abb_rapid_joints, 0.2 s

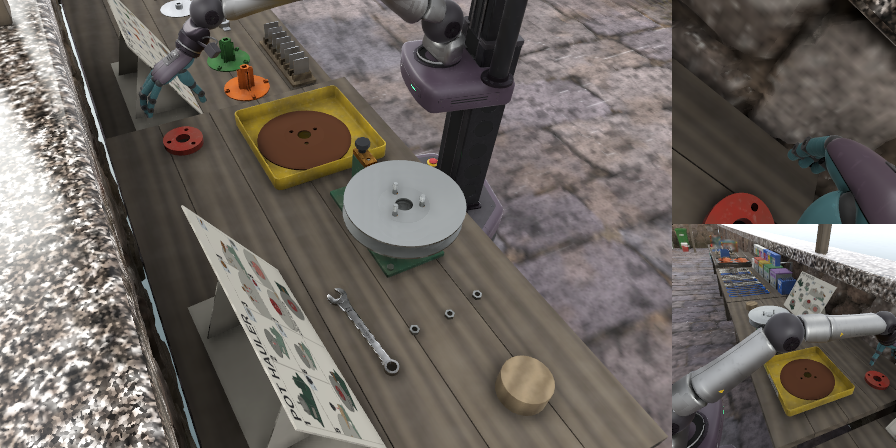R joints -10 58 6 38 -4 46 -3, 802 186 900, 2 1 -100, 96 27 2, 96, tips 15 -20 119, 21 113 120, 4 114 121, -12 115 117, -28 111 97. Torso joints 536. Base. Camera 670 1350 1674, -15 -66 -73, -98 22 1
MoveAbsJ [-10.2,57.8,6.3,37.7,-3.5,46.2,-2.6], vmax, fine, tool0;
g_MoveTo 96.0;
Set_thumb [15.2,-19.7,119.1];
Set_index [21.1,112.8,120.4];
Set_middle [3.8,113.9,121.1];
Set_ring [-12.2,114.5,117.1];
Set_little [-28.5,111.3,96.8];
Set_torso [536.4];
Set_base [0.0,0.0,0.0];

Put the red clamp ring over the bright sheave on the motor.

MoveAbsJ [-11.2,60.5,4.3,41.2,-4.3,40.8,0.6], vmax, fine, tool0;
g_MoveTo 95.6;
Set_index [21.2,113.3,120.3];
Set_middle [4.2,114.0,121.1];
Set_little [-28.3,111.6,97.1];
